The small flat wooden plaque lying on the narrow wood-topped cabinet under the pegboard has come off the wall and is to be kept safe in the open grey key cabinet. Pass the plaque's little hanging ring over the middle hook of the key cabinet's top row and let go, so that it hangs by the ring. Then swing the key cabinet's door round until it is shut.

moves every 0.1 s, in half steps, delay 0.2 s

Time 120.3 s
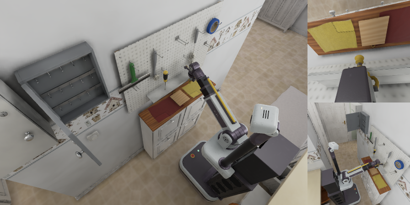C556 R580778491500600505427504432040e592740469

hold
R504500495500492500500
R508500490500478500500
R515500480500458500500
R520502471500438500500
R522502465500420500500
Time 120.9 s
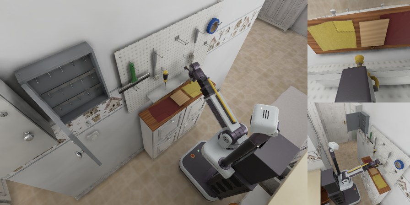C556 R582778490499600505437504423040e594740468

R523504463503404499500
R521510465503396499500
R517520463503394499500
R511528468503392499500
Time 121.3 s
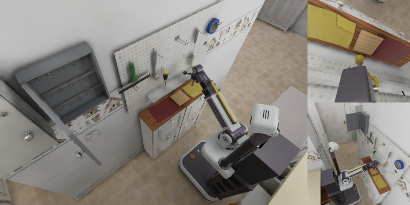C556 R586779483497600505490505401040e599741461

R503534473504394499500
R496538482506394500500
R489540488506394500500
R486542491506392500500
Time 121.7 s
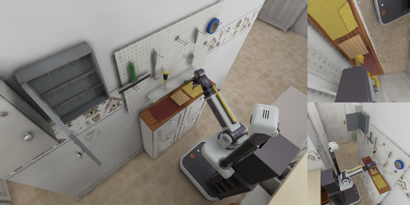C556 R587785478494600505556507418040e602747456

R483544494508392501500
R481544494508392501500
R481540494510392501500
R481532494511394499500
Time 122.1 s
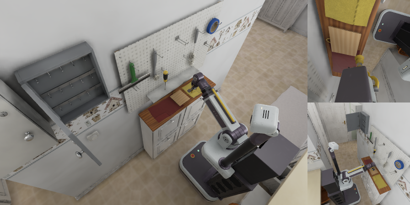C556 R584794476490599504596510475040e601754454

R483524494511394499500
R483516494511394499500
R483512494513394500500
R483508494515394501500
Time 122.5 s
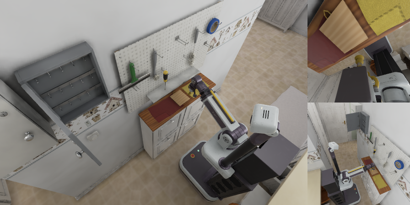C556 R580799475488599503590510543040e599758453

R482508496515394501500
R484506497515394501500
R485506499516396501500
R485504499518394502500
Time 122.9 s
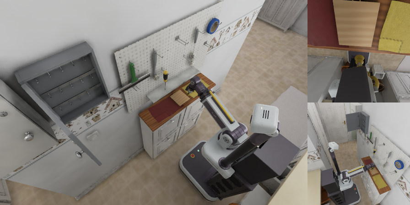C556 R577801474485599503541503591040e598760453

R487504502518394502500
R489504502518402502500
R492502504516410503500
R495500502514426503500
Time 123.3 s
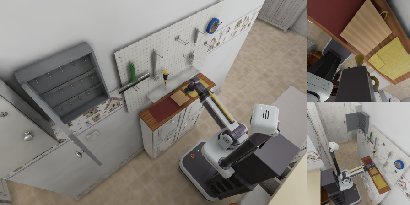C556 R575801474481598503474492596040e597761453

R497500503510444501500
R497500501508466501500
hold
hold
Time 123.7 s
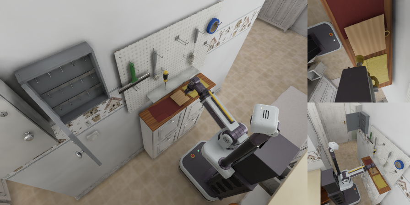C556 R574802475479598503439485578040e597761454

R500500500
hold
R499504502
R495516502
R490530505
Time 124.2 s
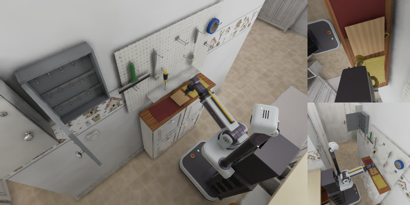C556 R574802475479598503438484577040e597761453

R485550507
R480562510
R480568510
R480566508500500500460
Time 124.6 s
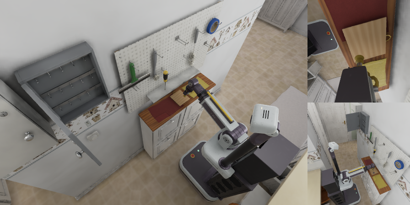C556 R571810476479598503438484577040e595768455

R485554506
R490542503
R495530502
R499520502
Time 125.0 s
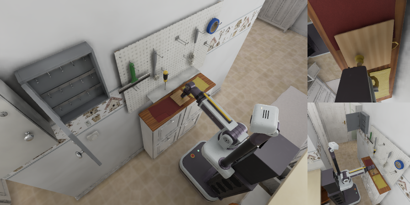C556 R568821477479598503438484577000e593776456

hold
hold
hold
R500498500
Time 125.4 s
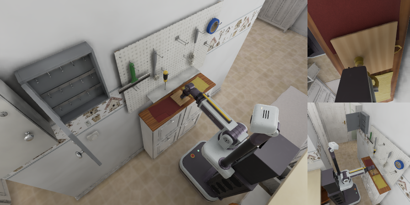C556 R568823478479598503438485577000e592778456

R500486500
R498470499
R498450495
R494436492
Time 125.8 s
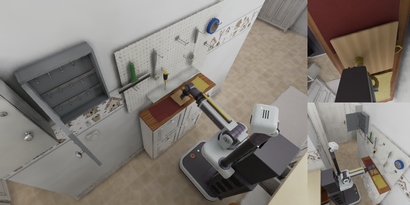C556 R568821478479598503438484577000e592776456

R492440491
R492452491
R496474494
hold
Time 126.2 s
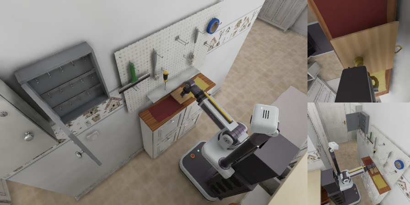C556 R566810476479598503438485577000e591768455

hold
hold
R479498480502498501500
R457498458505496504500
R430498432507494504500
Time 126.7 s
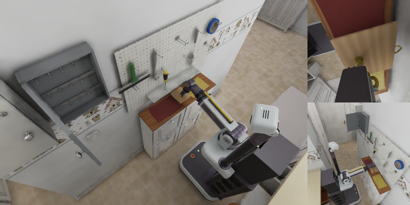C556 R566809476479598503438485577000e590767454

R417496416508494507500
R407496407510494508500
R404496404510492508500
R404494404510492508500
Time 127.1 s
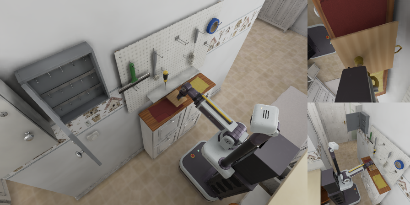C556 R553809462477597507436479574000e580767440

R405494402511492510500
R406492398514492513500
R411492396516490514500
R414490394518490517500
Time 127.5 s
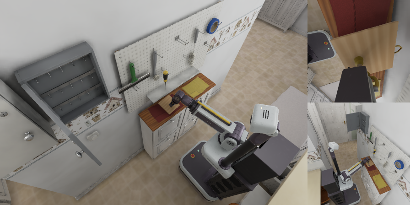C556 R534808444471595513433471568000e568767422

R418488394519490517500
R422480393521490520500
R424472394522490522500
R426462394524490523500
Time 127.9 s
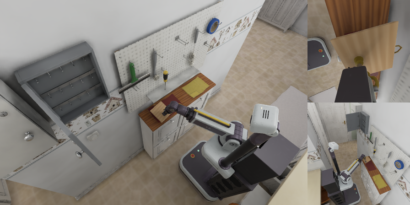C556 R518806423461589522433456560000e559768402

R428452395525492525500
R431440400525494525500
R433430405524494527500
R434420414521494524500
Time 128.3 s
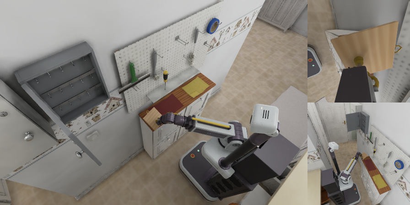C556 R504798403447578534438438547000e553765382

R435410423518494521500
R436400434514496515500
R438394441511498512500
R439392450508498509500
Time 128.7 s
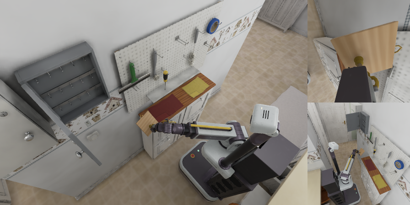C556 R492783387436564541447424536000e545756367

R441388457506498508500
R440384460504498506500
R440382465502500505500
R442382465502500505500
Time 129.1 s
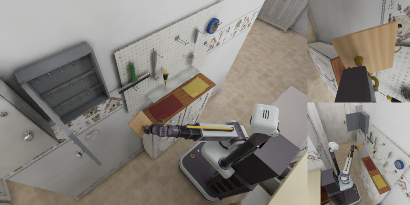C556 R480762377432559544451419532000e535740359

R441382467502500505500
R440384467504502506500
R437384468504502508500
R434386469504504508500
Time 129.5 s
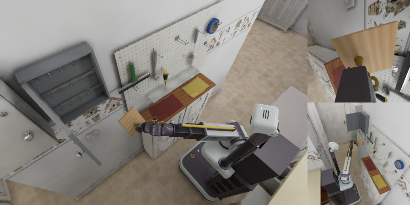C556 R469739371430556545453417531000e523720352

R433386475505506510500
R428388475506508513500
R425390479507510515500
R419392483509512518500
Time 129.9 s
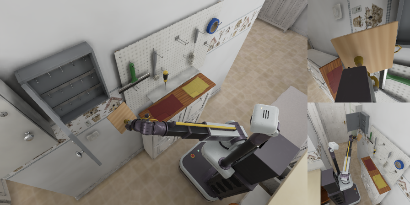C556 R456717365429551549458414530000e510703345

R415396490510514520500
R415398496512514521500
R422400501514510522500
R430404508513506517500
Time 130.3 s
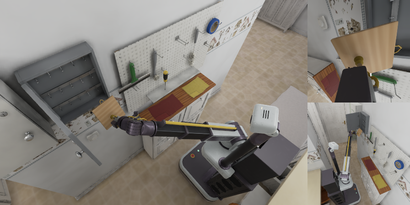C556 R440697362429540557471409528000e494689338

R437410510514504515500
R449426512511502510500
R463446509510500508500
R479470506
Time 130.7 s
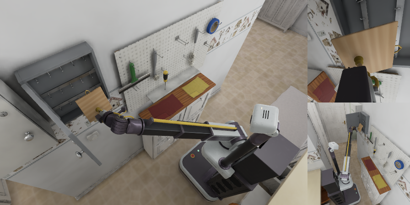C556 R427679363428527563482404521000e481678337

hold
hold
hold
R496486501499500502500
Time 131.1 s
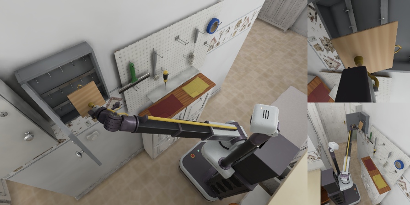C556 R423673364427524564484403518000e479675337

R490468499499502502500
R482448498501504503500
R478436497502506501500
R473432499502506501500
R472432503501506503500
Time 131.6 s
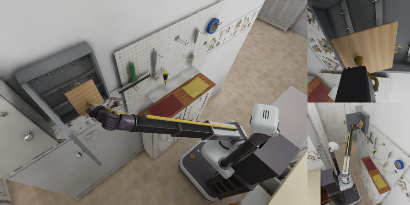C556 R421667364428523565485403518000e475668336

R469448511501504503500
R466468518
R471484524502500501500
R475494523
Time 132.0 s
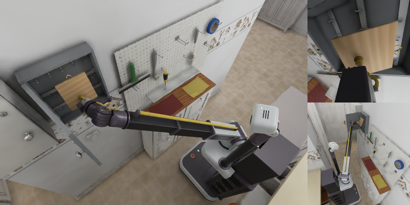C556 R415656364430522568487403518000e468659336

R482500521503500503500
R482504521505500504500
R484508522506500506500
R485510520506500506500
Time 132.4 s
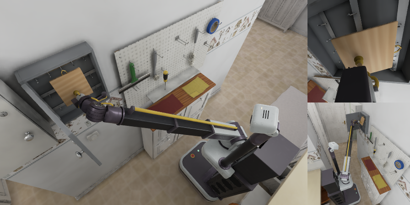C556 R410655369430521569488402517000e464659340

R488512517508500507500
R491510514508500507500
R495508509
hold
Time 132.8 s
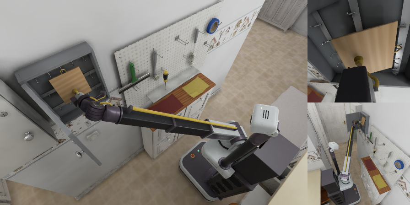C556 R407657372430515570491401512000e462664343

hold
R500500500
hold
R500500500500500500530
hold
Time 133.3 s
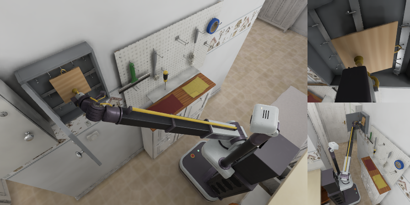C556 R407657373429513570493401511000e462665343

hold
hold
hold
hold
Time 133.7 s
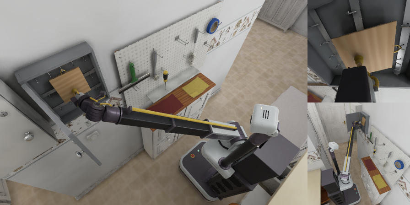C556 R407657373429513570493401511040e462665343

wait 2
R503500499
R503498497
R515500488
R527502477
R545508462
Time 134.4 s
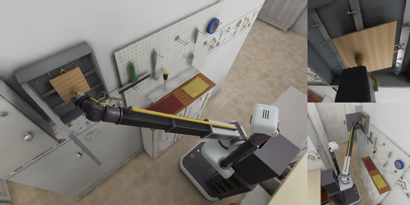C556 R407657373429513570493401511040e463665342

R559510451
R571512442
R576512437
R568510443
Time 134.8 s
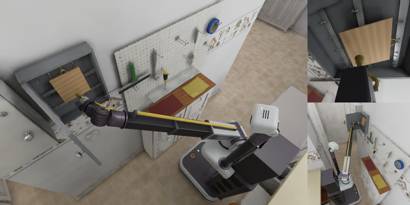C556 R416659365429513570493401511040e473667335

R556508454
R536506470
R518504485
hold
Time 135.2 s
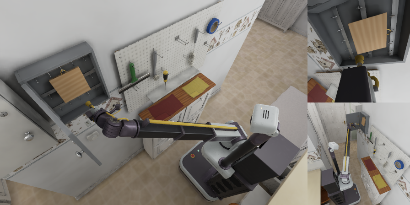C556 R429661355429513570493401511040e483669326

hold
R511510480498500495500
R525522458492500491500
R542538428488498485500
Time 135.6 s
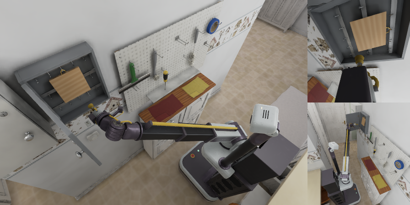C556 R430661354429513570493401511040e484669325

R550546409484498484500
R555552401483498482500
R556552399484498480500
R555554401484498480500
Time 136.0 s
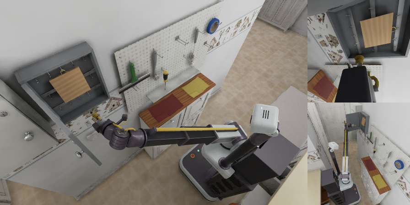C556 R438669339430525567483403519040e492671312

R556554399482498479500
R548554398483498482500
R536554396483498482500
R512554396486500485500
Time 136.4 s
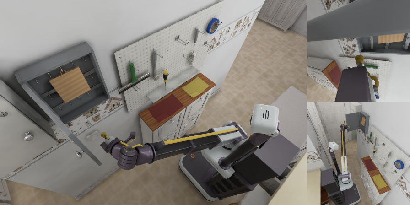C556 R448679320434541563471409529040e500673297

R489552397487500487500
R467548406492500491500
R451544415494500494500
R437538438496500494500
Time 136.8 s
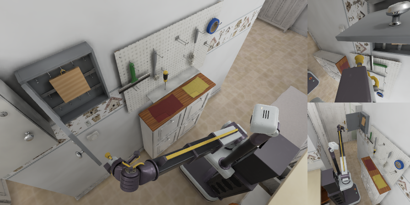C556 R450689300438552559462415536040e497678281

R428532463
R430520501
R440510532
R463502553
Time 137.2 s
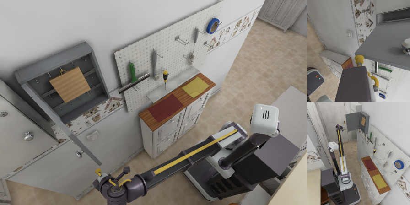C556 R438696290440555558460417538040e484682274

R485498562
R515498562
R537498565
R553498575500498500500
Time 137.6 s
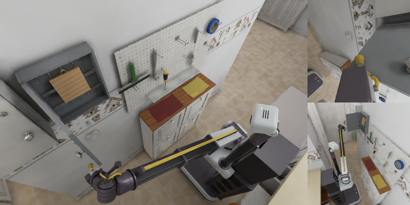C556 R431697299440556557460417538040e480682283

R558500585
R553500592
R547498598500498500500
R538498600
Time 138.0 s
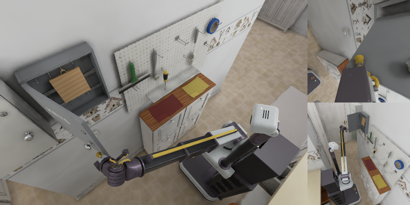C556 R441697314439556557459417538040e491683298

R532500604
R524500603498500499500
R516500607
R505500608499498497500
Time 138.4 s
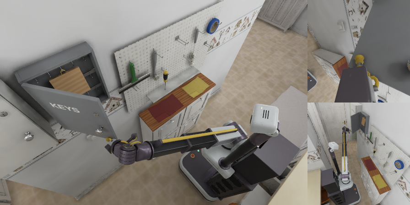C556 R448697333439556556459417537040e498683316

R497500609499498497500
R488498608499498497500
R482498608497500497500
R476498602
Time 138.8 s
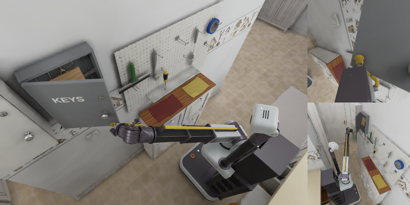C556 R448697353439557555457418538040e498683335

R472500594499498497500
R470500576499498497500
R469500566
R471498554
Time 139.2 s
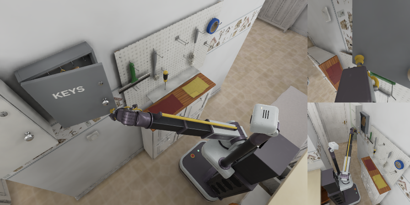C556 R444697372439559553455419539040e493682351

R474500546
R479500537
R481500531
R483500524498498499500
